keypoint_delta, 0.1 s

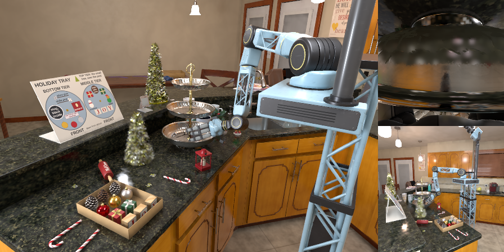R 69 580 1471, -79 37 50, -55 -4 -84, 111, tips 0 -70 177, 30 113 167, 0 64 178, -30 112 167. Base. Camera 681, 1 35 94, 100 -1 0

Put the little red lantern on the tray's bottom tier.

R510488494504497505496492499t500499500i500510491m500503500r500511491 B500500500
